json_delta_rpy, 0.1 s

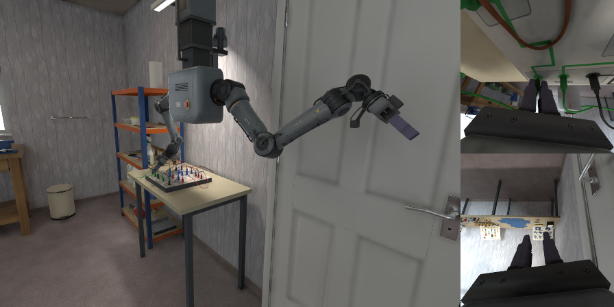R 123 -933 1287, -6 -77 -63, 98 7 -18, 25. L -37 550 867, -58 27 -77, -42 -91 0, 11. Base. Camera -686 -1102 1355, 63 75 -20, 77 -64 2

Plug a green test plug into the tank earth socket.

{"left": {"grip": 0.00}}
